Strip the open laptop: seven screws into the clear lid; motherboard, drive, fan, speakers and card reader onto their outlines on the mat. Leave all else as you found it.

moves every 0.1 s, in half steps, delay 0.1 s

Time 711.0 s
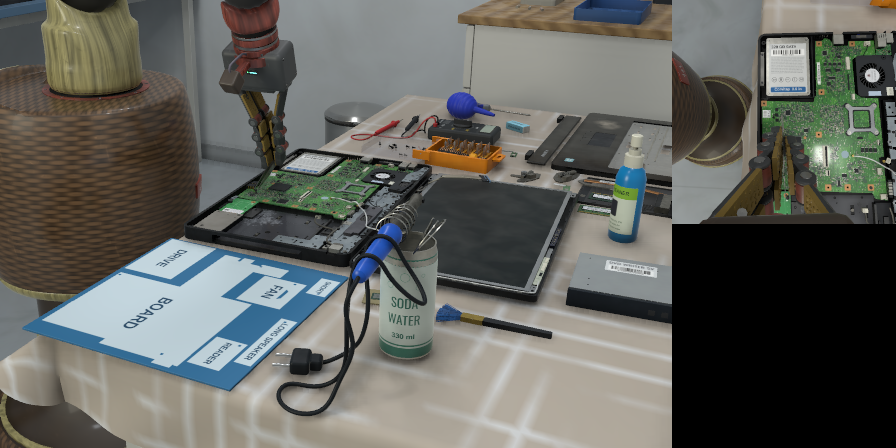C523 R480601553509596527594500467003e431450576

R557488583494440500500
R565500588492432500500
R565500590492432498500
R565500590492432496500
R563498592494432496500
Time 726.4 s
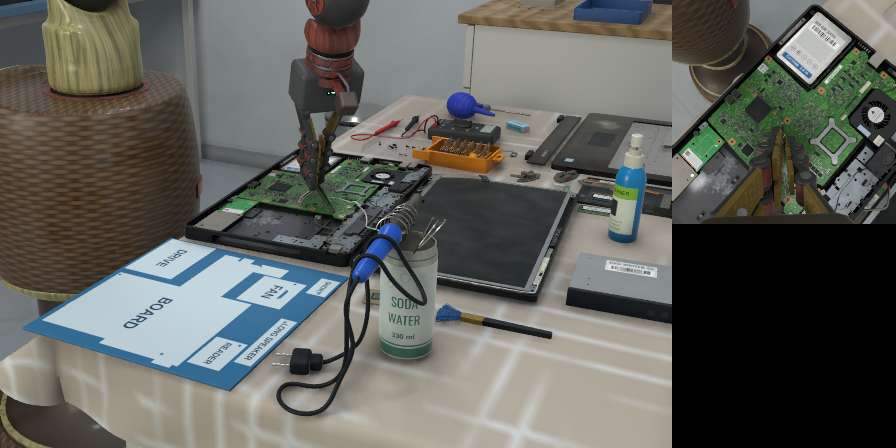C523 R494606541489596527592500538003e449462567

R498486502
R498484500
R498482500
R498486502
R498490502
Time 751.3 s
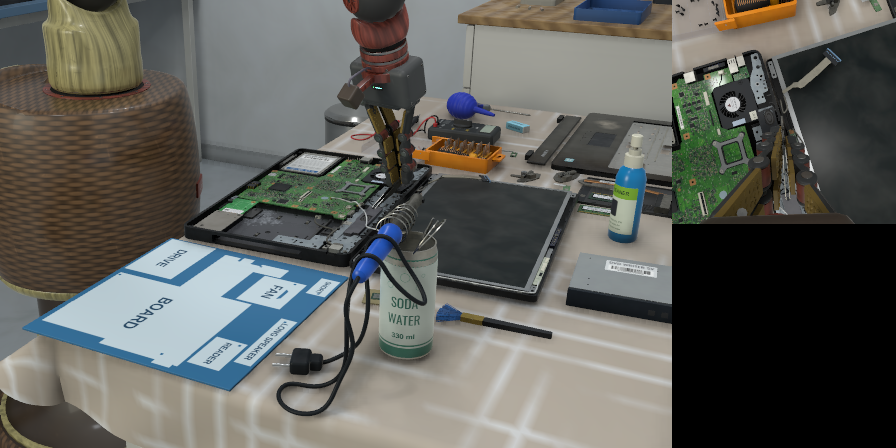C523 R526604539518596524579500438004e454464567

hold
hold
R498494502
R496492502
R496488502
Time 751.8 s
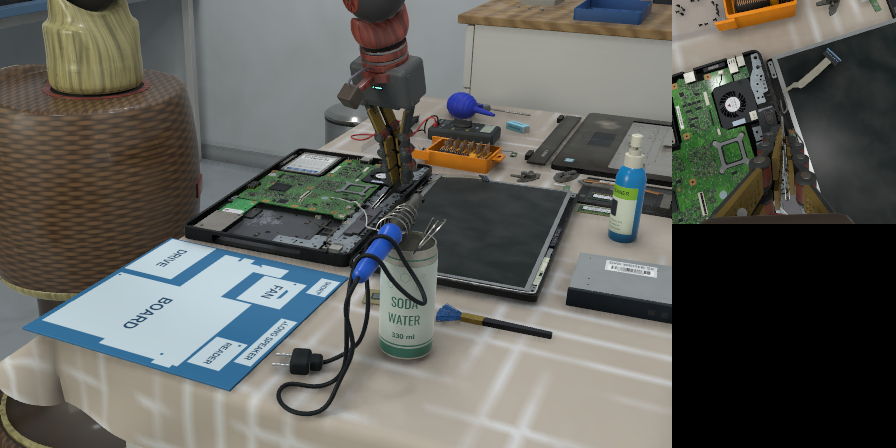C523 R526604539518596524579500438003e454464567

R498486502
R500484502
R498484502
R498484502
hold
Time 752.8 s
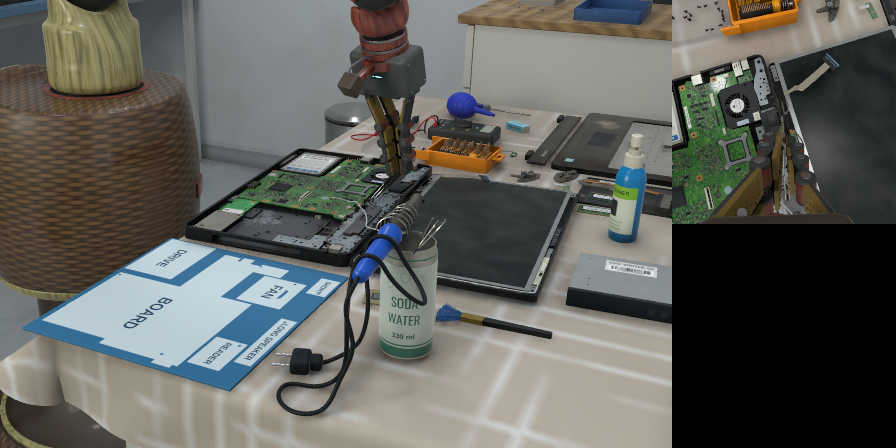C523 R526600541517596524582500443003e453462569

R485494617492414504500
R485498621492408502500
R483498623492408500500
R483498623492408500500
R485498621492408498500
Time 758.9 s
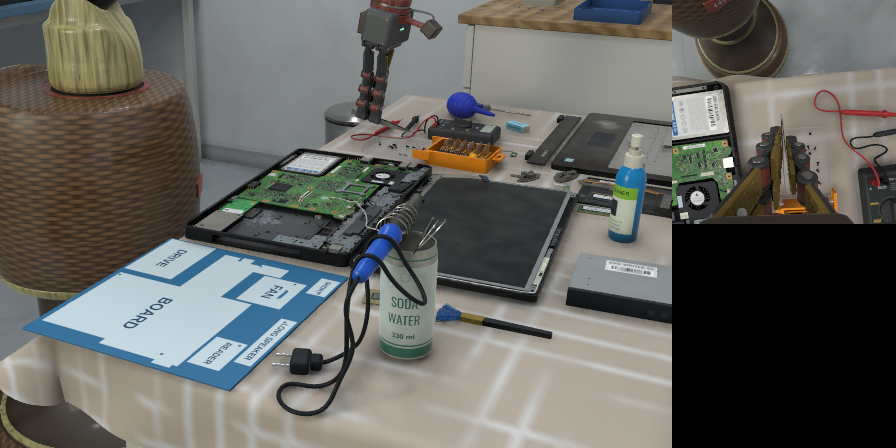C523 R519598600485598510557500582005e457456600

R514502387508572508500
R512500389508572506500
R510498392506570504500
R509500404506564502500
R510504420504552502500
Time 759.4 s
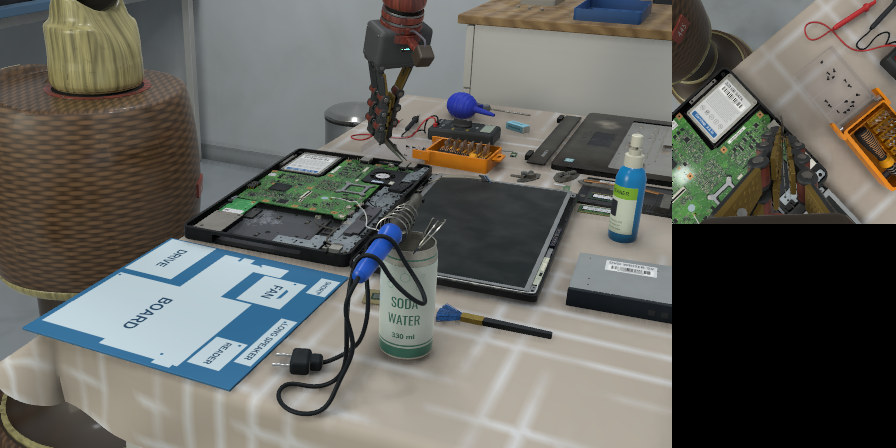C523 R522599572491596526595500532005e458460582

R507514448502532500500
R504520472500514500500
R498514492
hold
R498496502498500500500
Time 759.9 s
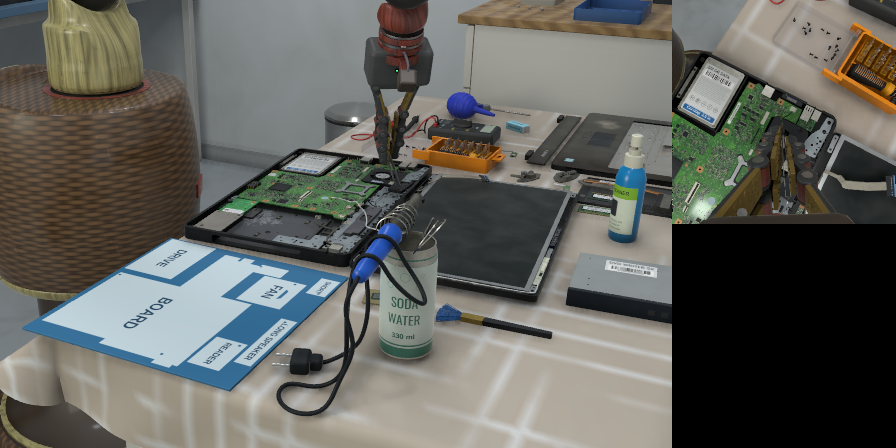C523 R523603562496595530599500513005e460463577

hold
hold
R500502502
R500504502
R500504502
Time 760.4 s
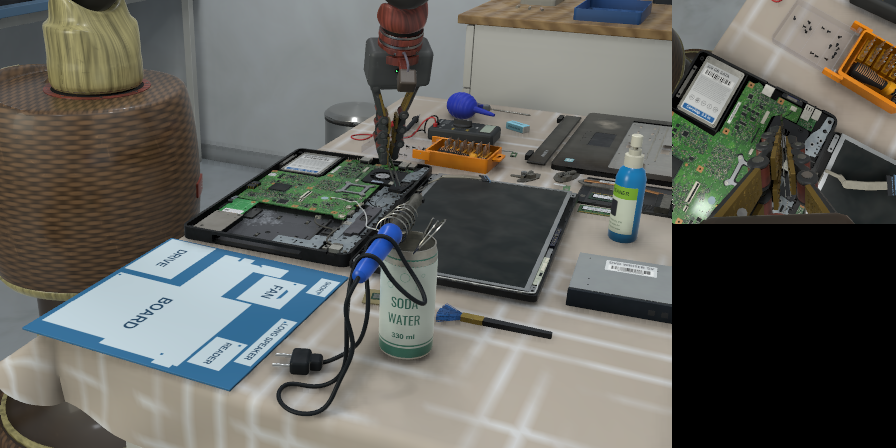C523 R523603562496596529599500512005e460464577

R500502502
R498500500
R498498496
hold
hold
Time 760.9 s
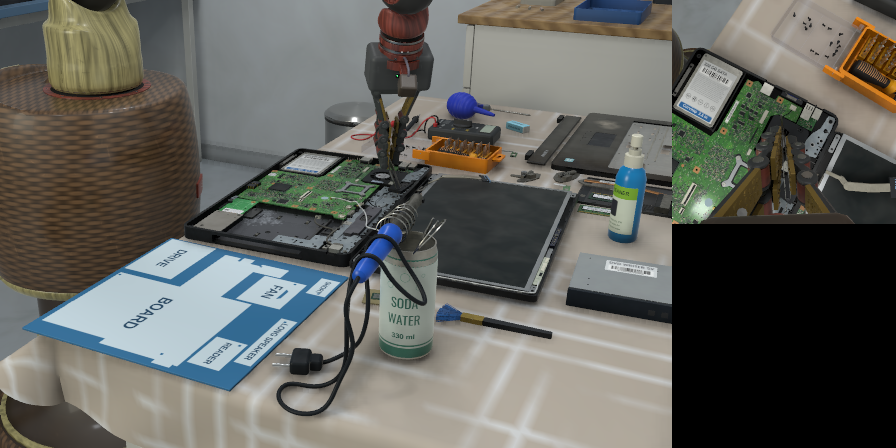C523 R523605561496596529599500512005e460464576

hold
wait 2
R498496504
hold
R498496504
hold
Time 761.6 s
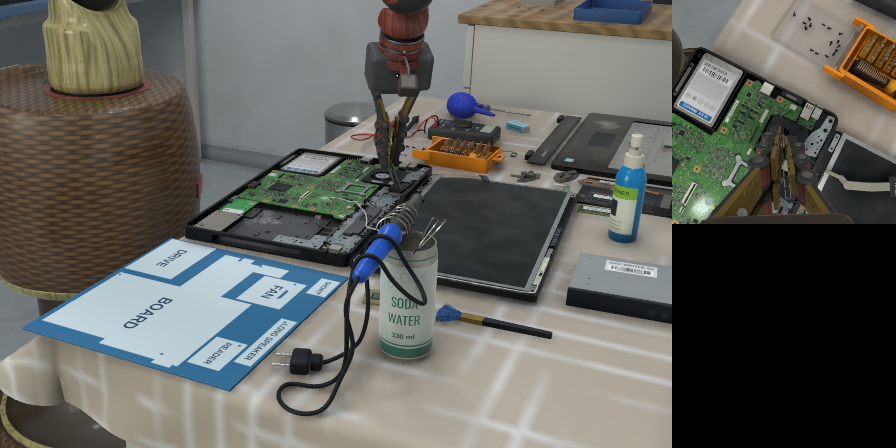C523 R523605561496596529599500513005e460464576

hold
hold
R498498500
hold
hold
R498496502
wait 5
R498498500
hold
hold
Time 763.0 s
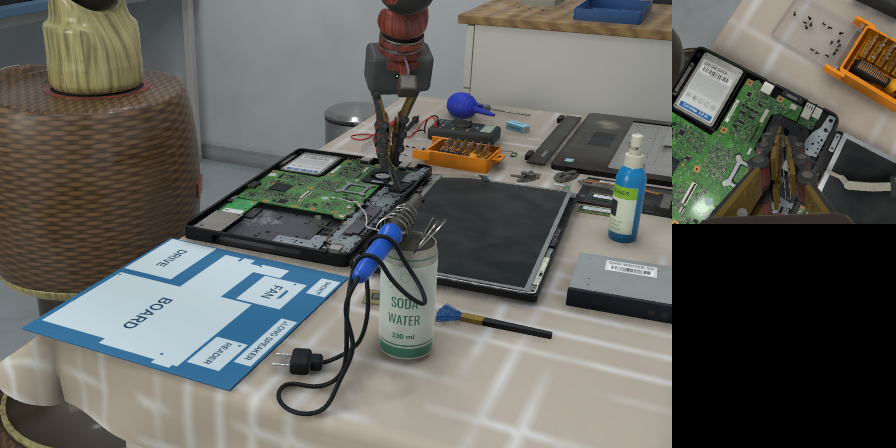C523 R523605561496596529599500513005e460464576

hold
R498496502500500500495
hold
hold
hold
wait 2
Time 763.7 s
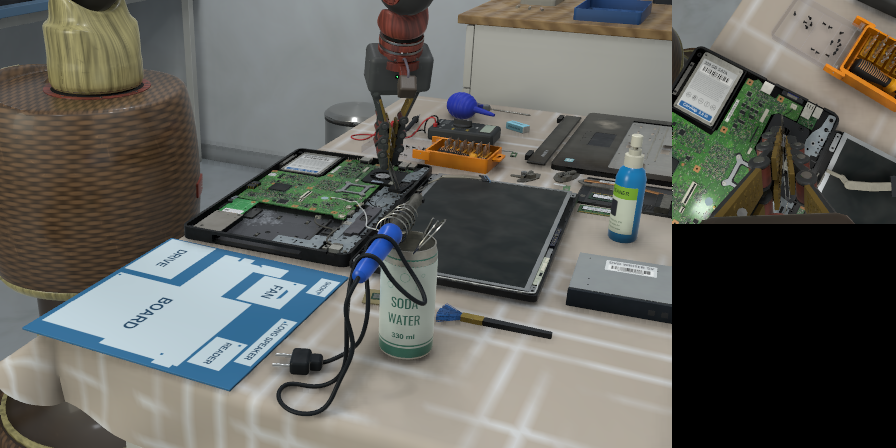C523 R523605561496596529599500513003e461465576

hold
R498494502
R498490502
R498486502
R498484502
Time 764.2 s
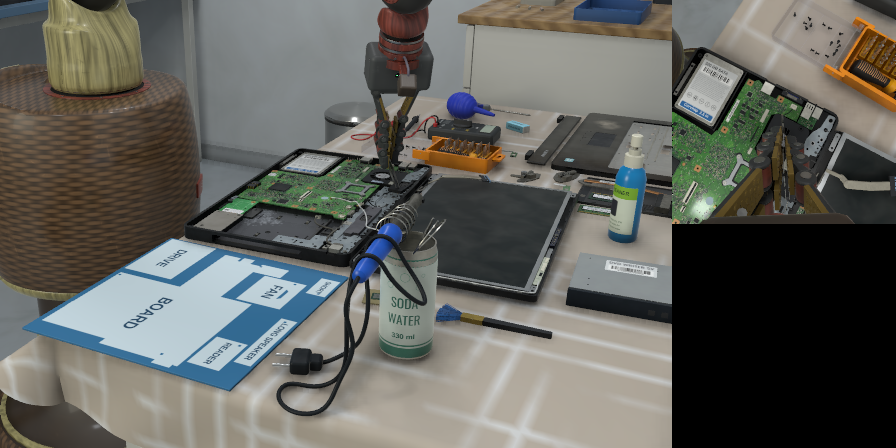C523 R523604561496596529599500513003e460464576

R498484500
R498482500
hold
hold
hold
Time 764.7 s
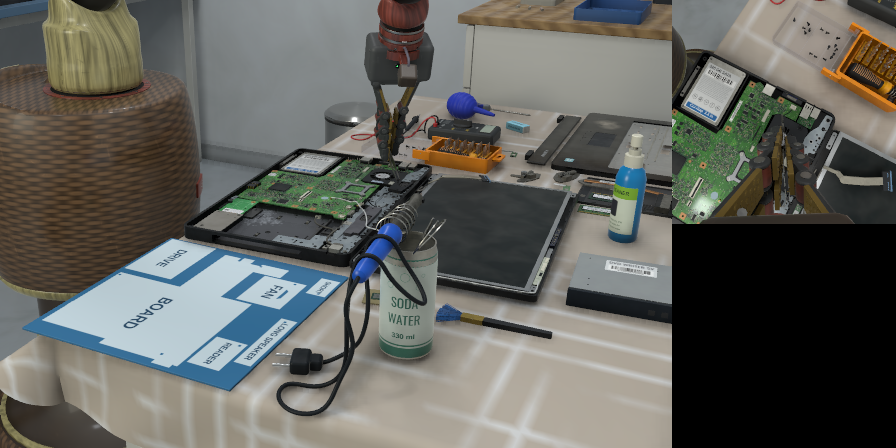C523 R523601561496596529599500513003e459463577

hold
R498496502
R497490518498492498500
R494482544496476498500
R492480574492460498500
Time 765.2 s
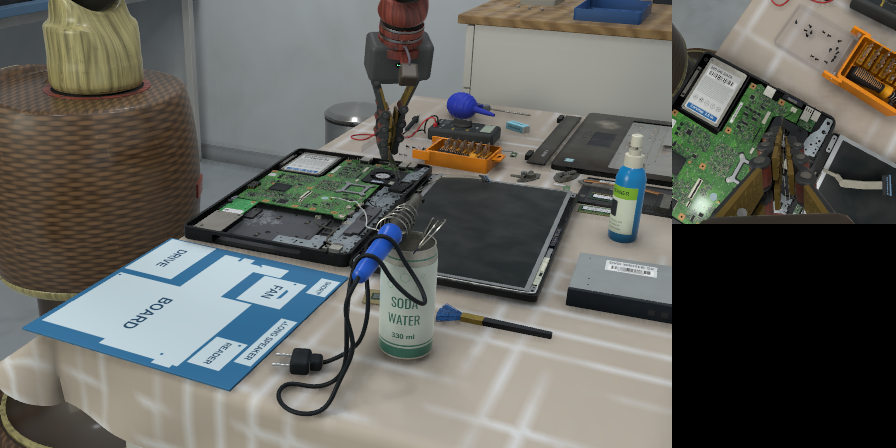C523 R523601563496596528599500516003e459462577

R491486594488448497500
R490496606488442495500
R490500608490440493500
R490500608492440492500
R490500608492438492500
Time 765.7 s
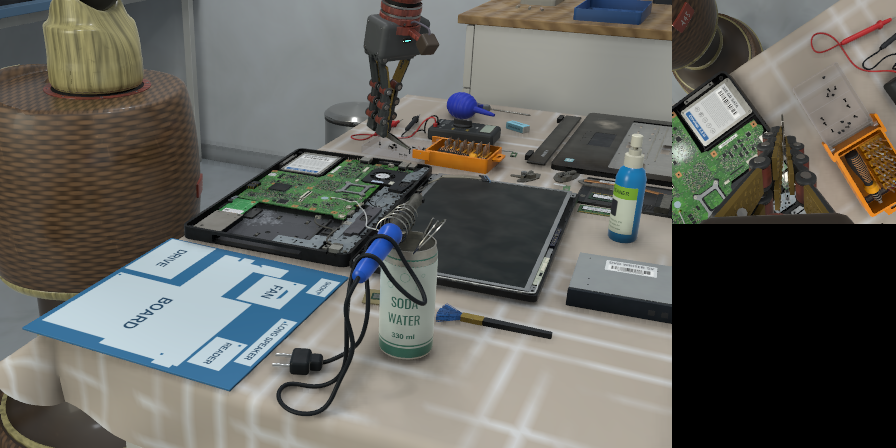C523 R522599587489598514580500559003e457458593

R490504602492442492500
R491512588494450492500
R493526562498466494500
R496542530500482496500
R500546506
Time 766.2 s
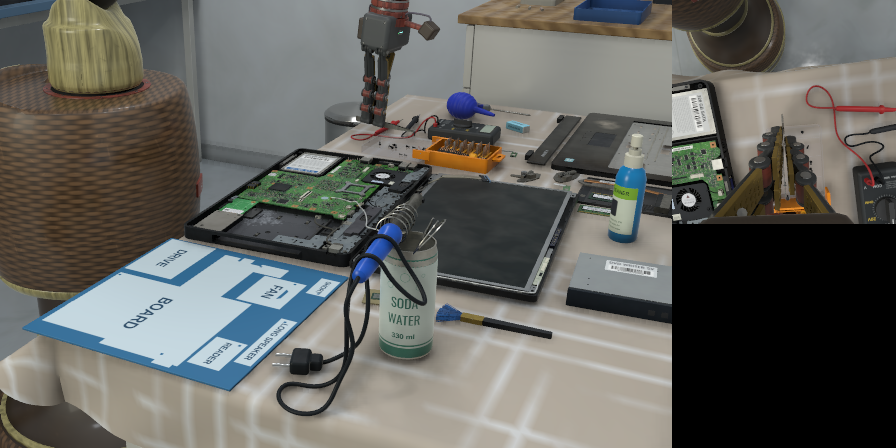C523 R520605610491600504548501587003e458457608

R500538498
R498522498
hold
hold
hold
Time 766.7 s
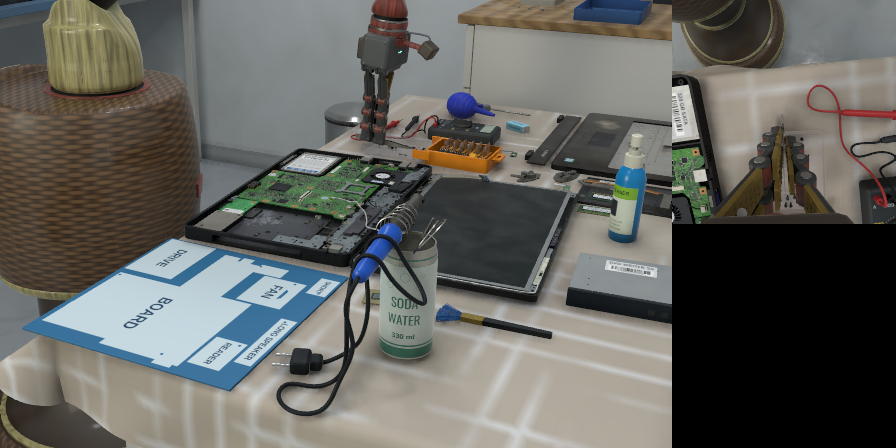C523 R520611609491600504548500587003e461460608

hold
R498498498
R498500496
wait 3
R498500498500500500510
hold
hold
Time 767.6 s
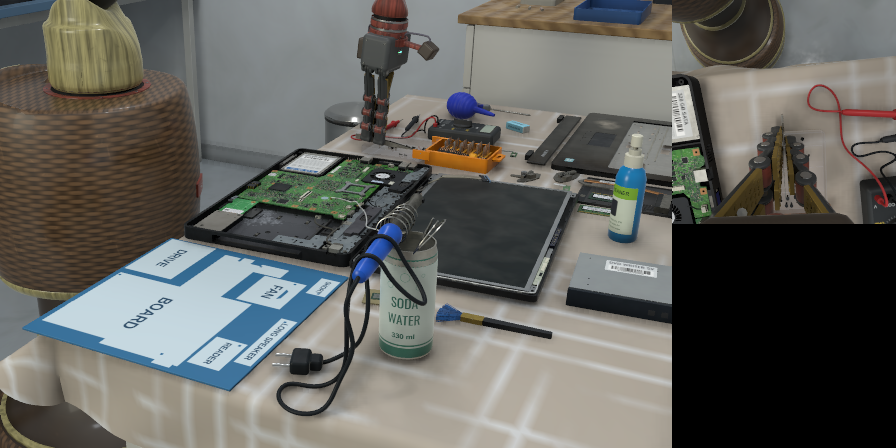C523 R521611609491599505549500587004e461460608

hold
hold
hold
R498498498502500502500
R500498496504500506500
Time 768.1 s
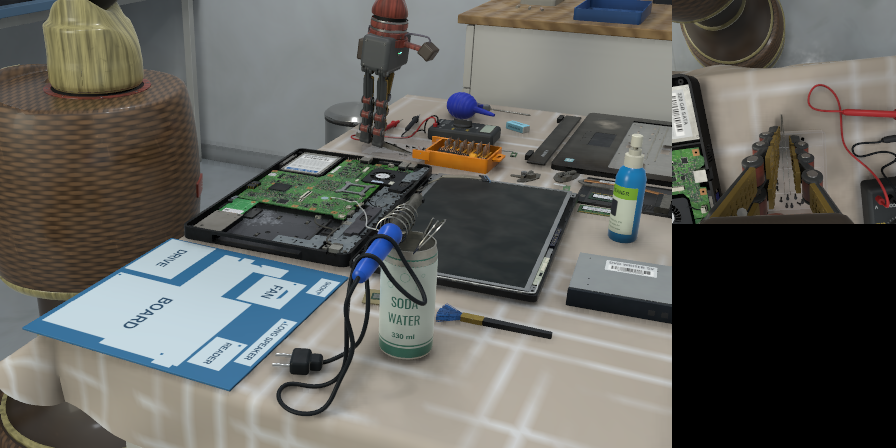C523 R521611609491600505549500587013e461461608

R500498496506500508494
hold
hold
hold
hold
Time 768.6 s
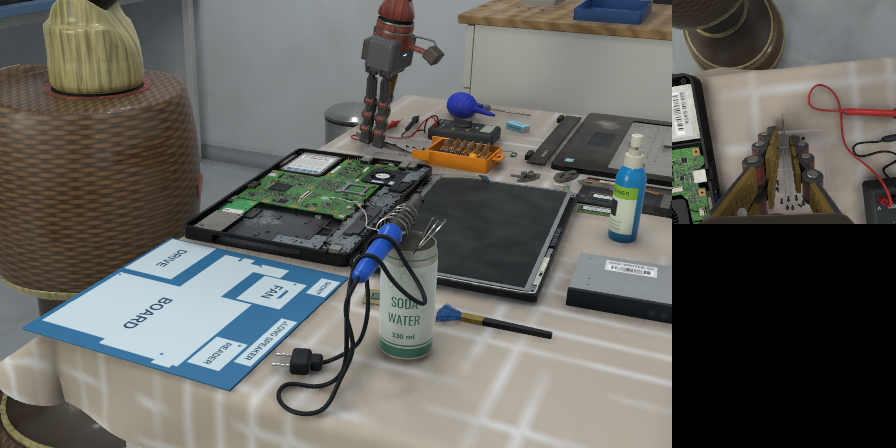C523 R521611609487599507549500587013e463462607

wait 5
R498498500500500500508
hold
hold
hold
hold
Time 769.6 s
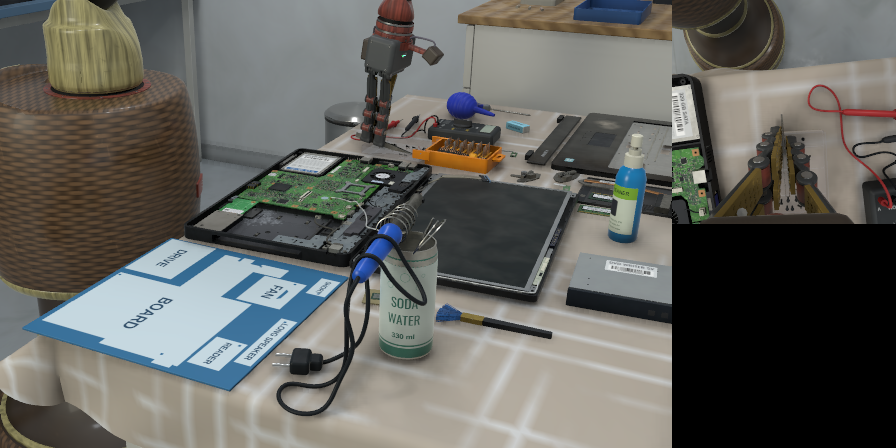C523 R521611609487599507549500587005e463462607

hold
hold
hold
R498498498500500500495
hold
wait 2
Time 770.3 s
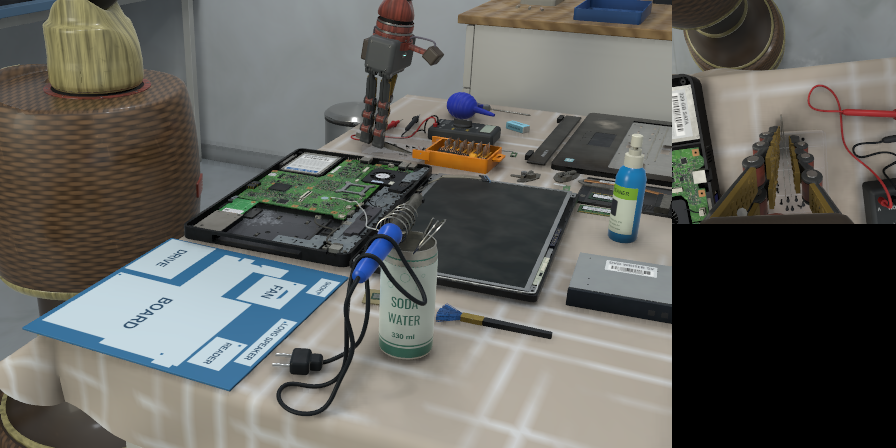C523 R521611609487599507549500587012e463462607

hold
hold
hold
hold
R494476502
R492456506
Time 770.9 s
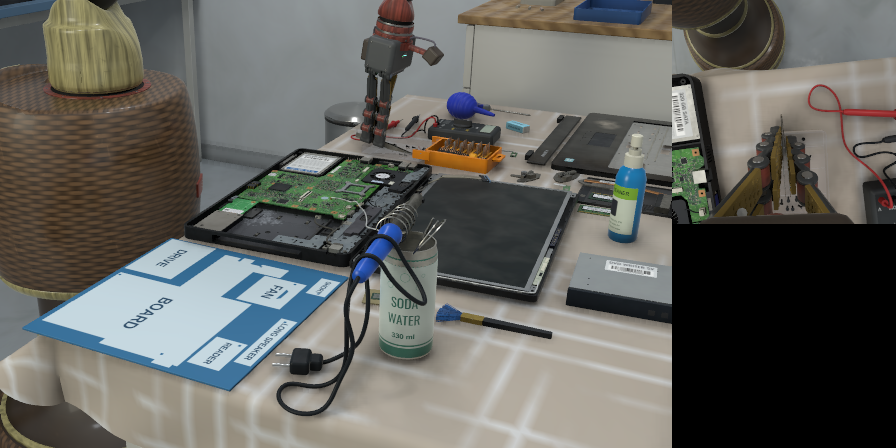C523 R521611609487599507549500587005e463462607

R493432520500510498500
R498428538498526498500
R516448569498554498500
R533482596496576496500
R544504613496590496500
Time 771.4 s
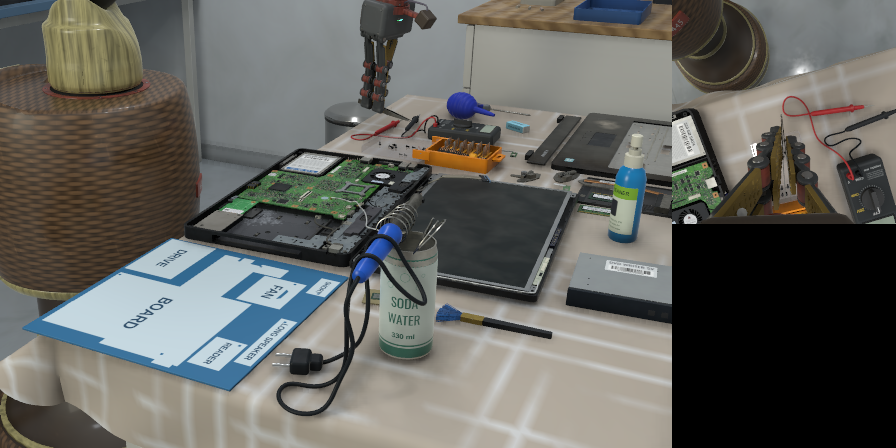C523 R522598619491599509569500572005e455455610

R546506615494594496500
R546504615494594498500
R546502613494594498500
R546504613494594498500
R544506613494594498500
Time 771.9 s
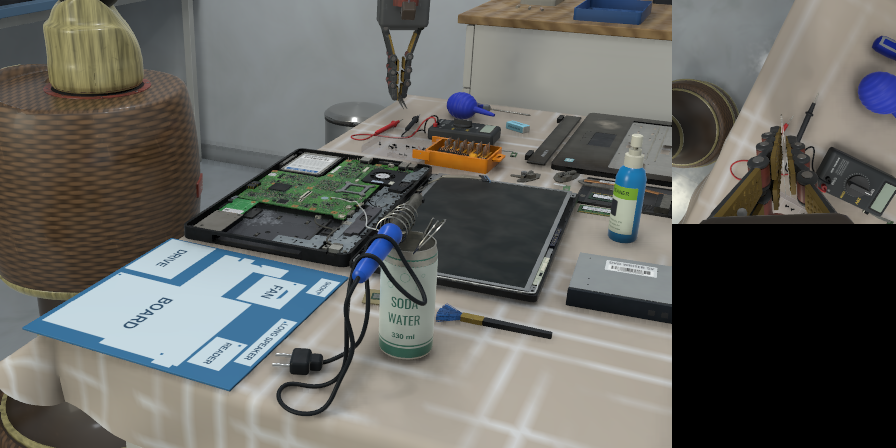C523 R534599648500600506600500500005e459458624

R544506613496594500500
R544506613496594502500
R542514608496584502500
R538524602498570502500
R528534578500544500500
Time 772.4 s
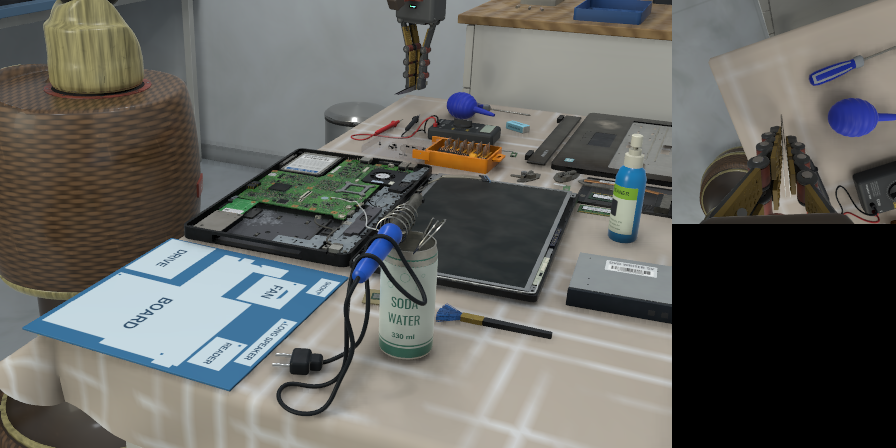C523 R547603679500600499567499426005e470472644

R519534551502520500500
R507522522
hold
hold
hold
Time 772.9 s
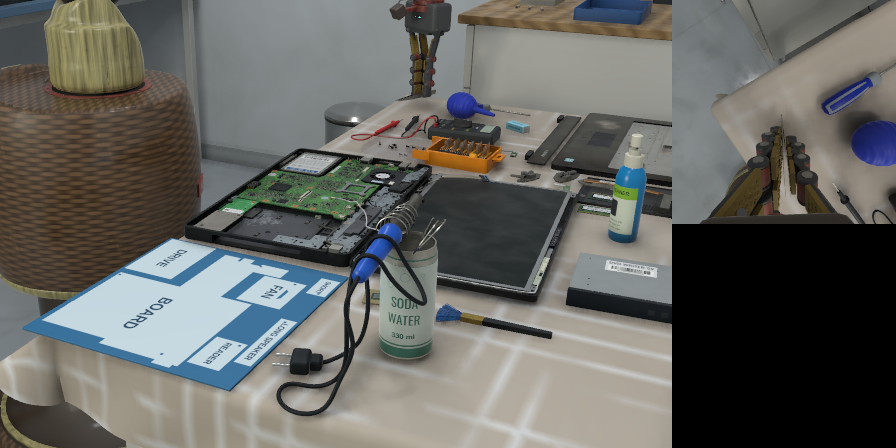C523 R550609686500600500560500420005e474477648

hold
R500510498
R498520498
R496526498
R496518498
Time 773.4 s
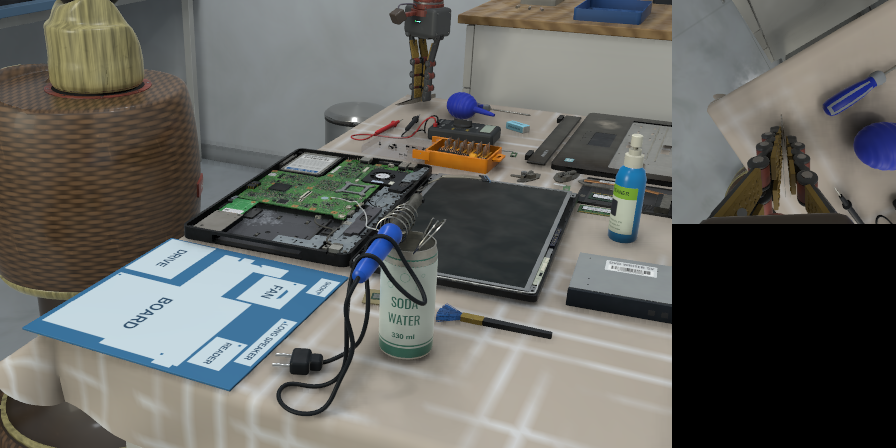C523 R550612686500600500561500420005e474478648

R496510498
hold
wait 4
R498496498500500500513
hold
hold
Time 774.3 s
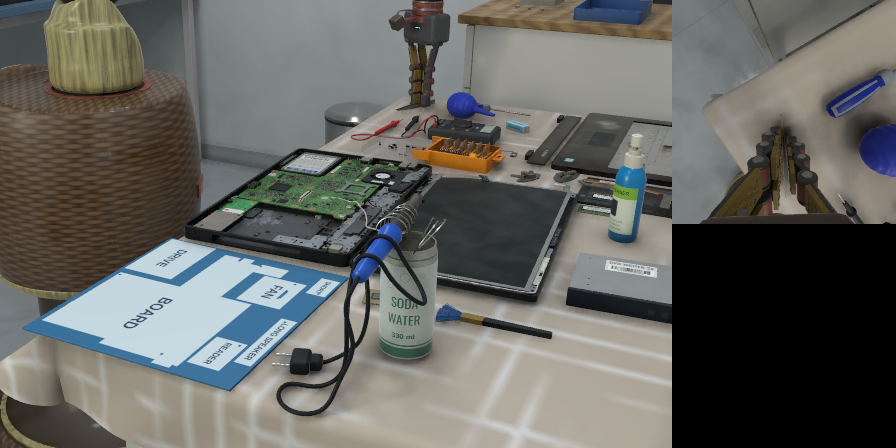C523 R550614686500600500561500420005e475480649

hold
hold
hold
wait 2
R498484498500500500512
R498468498
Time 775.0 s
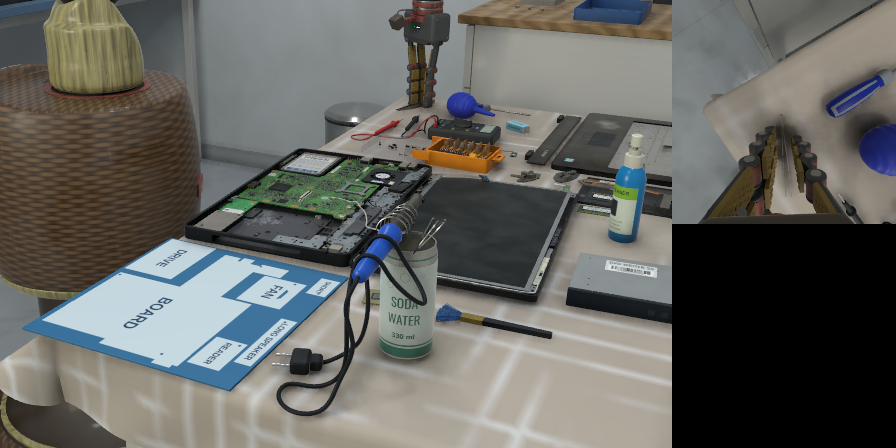C523 R550614686500600500561500420018e475480649

R500448500
R498440500
R500442500
R498456498
R498474498
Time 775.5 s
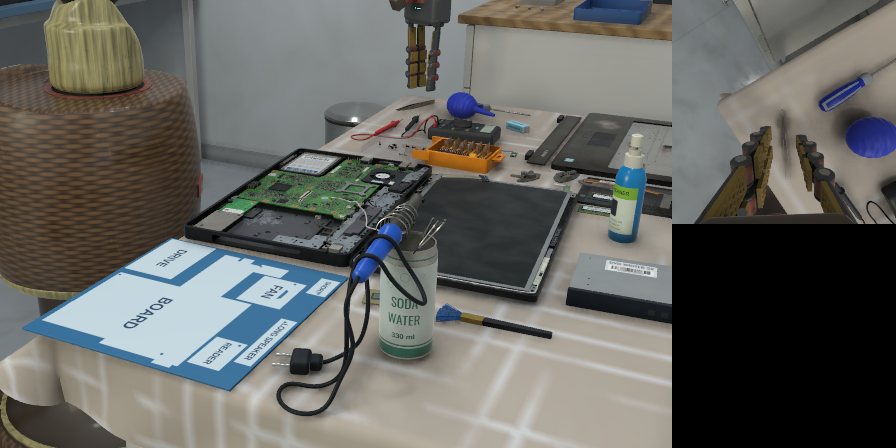C523 R550602686500600500561500420030e471474647

hold
hold
hold
R484496469500526500515
R467494438500556498500
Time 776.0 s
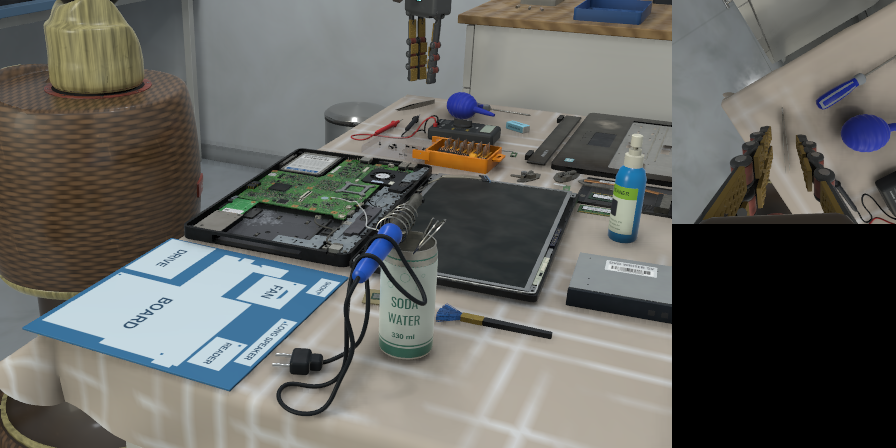C523 R550600686500600500561500420030e471473647

R447490405500588498500
R438488388500606500500
R433492378500616502500
R433494376500618502500
R433492376498618500500
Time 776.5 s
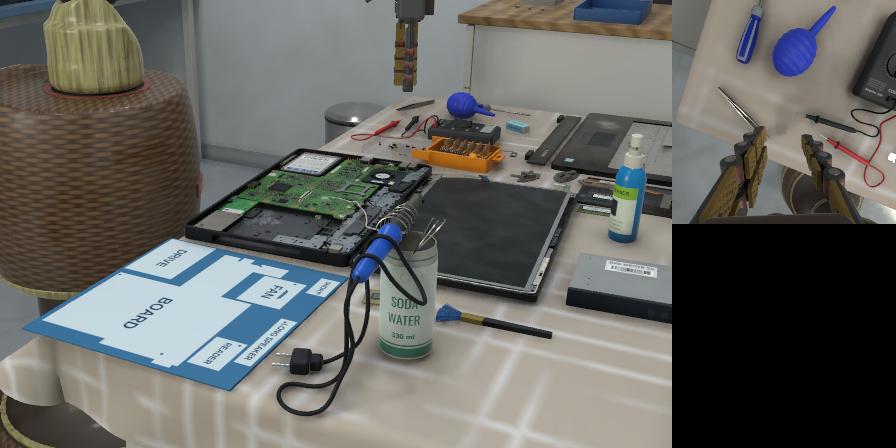C523 R537599664501600500490501400045e462462635

R433492376498616500500
R433492378498616502500
R435492378500618502500
R435492376500618502500
R435492380498614502500
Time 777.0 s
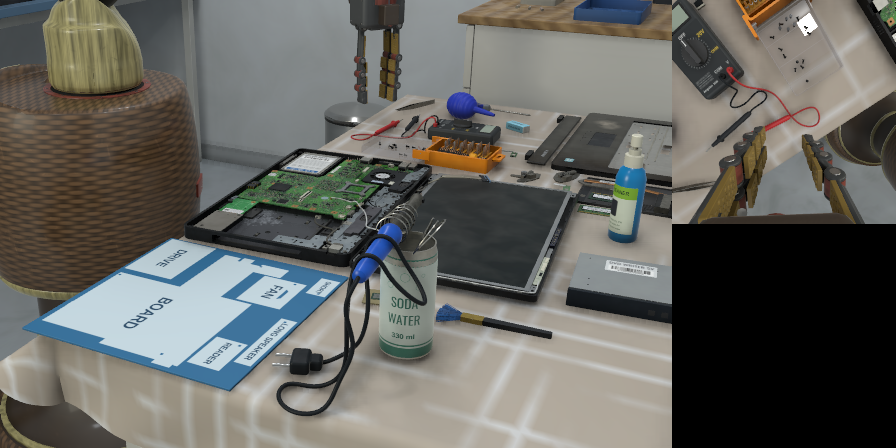C523 R518598630501600501406501467045e447451617

R442492397498598502500
R455494417498578502500
R471496444498552500500
R484496465498532500500
R493496486498514502500
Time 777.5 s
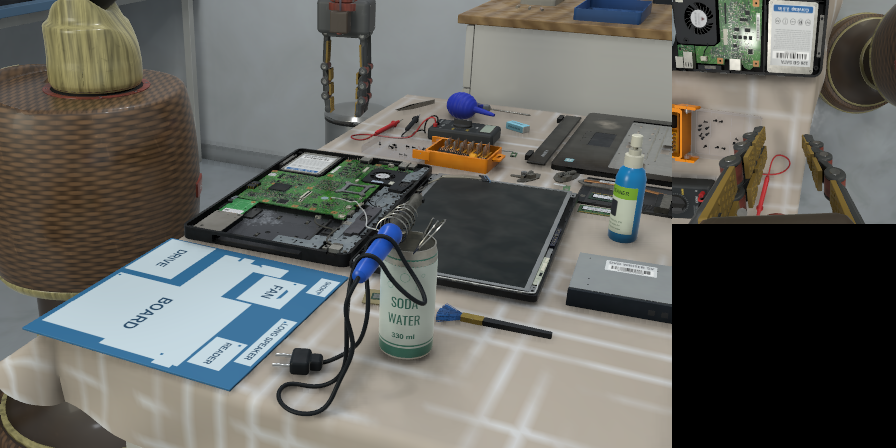C523 R506597610501600501406500533045e439448610

R498496494498504502500
hold
hold
hold
B499498500
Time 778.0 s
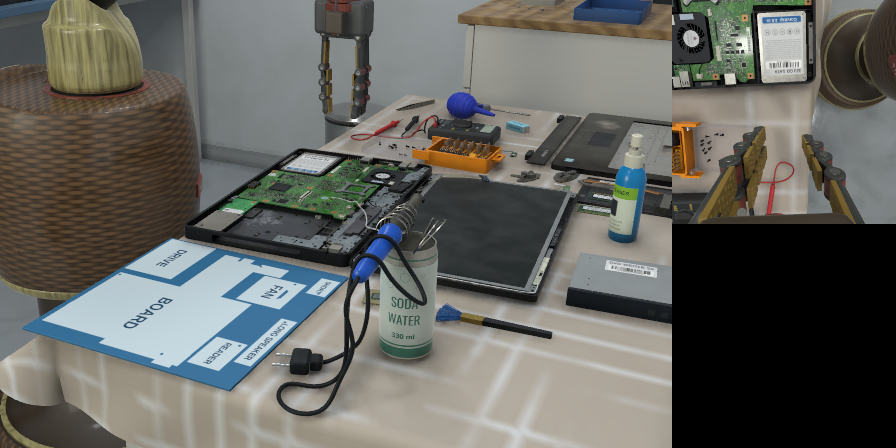C523 R506597608500600500408500539045e439448609

B497492500
B493484500
B489474500
B485466500
B482458499
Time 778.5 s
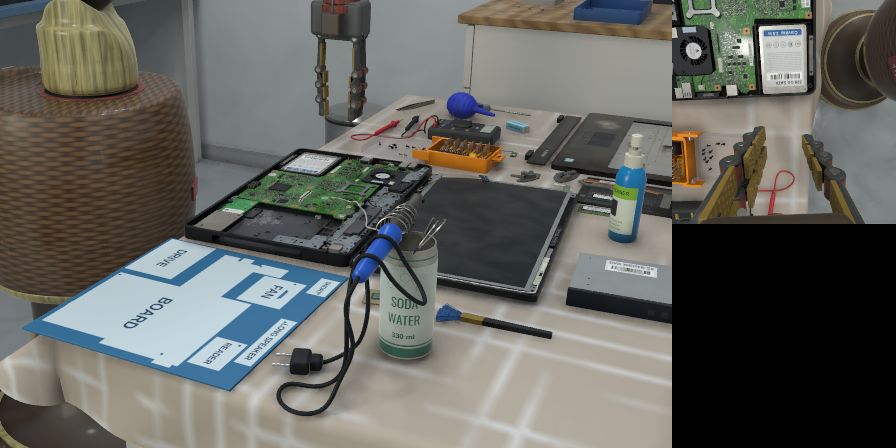C523 R503597603500600500408500539045e437448603

B479452499
B476446499
B474442500
B473440499
B473439499
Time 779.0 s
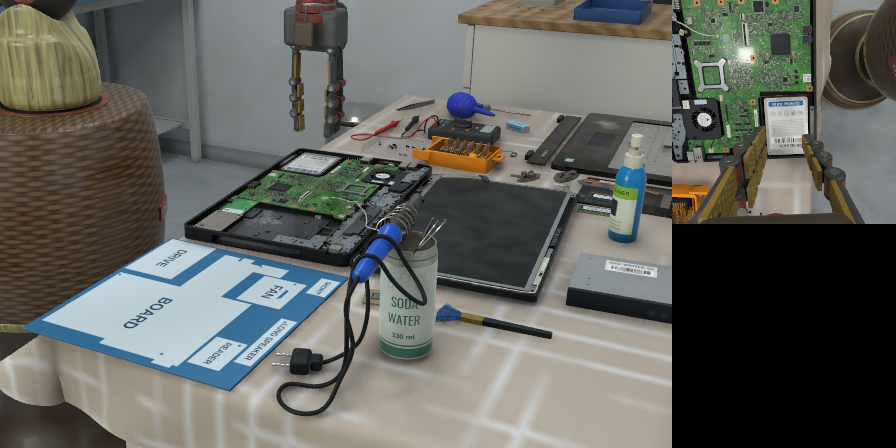C523 R492597574500600500408500539045e424448572

B473439499
B474440499
B475443499
B477448499
B480454500
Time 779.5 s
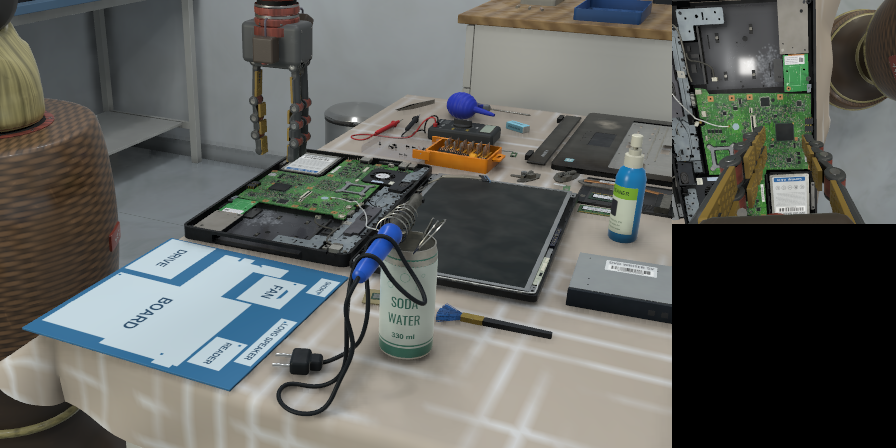C523 R479597543500600500408500539045e411448542

B483461500
B486468500
B490476499
B494486500
hold
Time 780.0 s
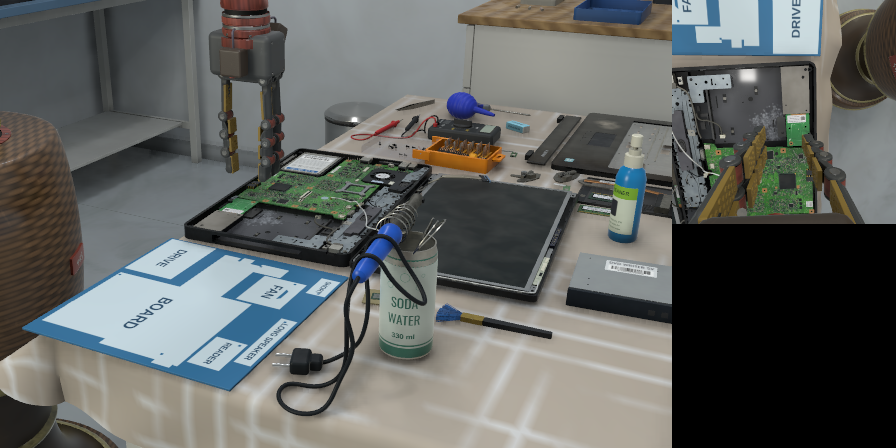C523 R472597527500600500408500539045e406448529

hold
hold
hold
hold
R494514502
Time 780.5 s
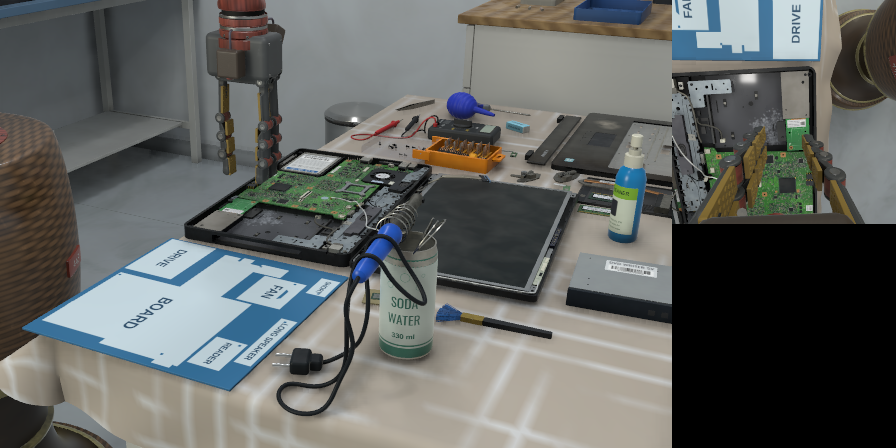C523 R472597526500600500408500539045e405448527

R492532508500498500500
R491538510
R494528508
R496512504
hold
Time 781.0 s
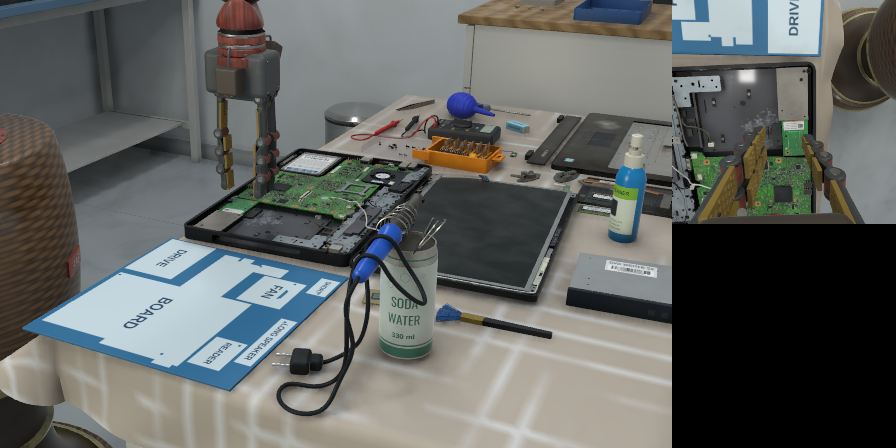C523 R471604528500600500408500539045e409450528

hold
R506512496497500490500
R512526497495500484500
R508530498497500486500
R504518498
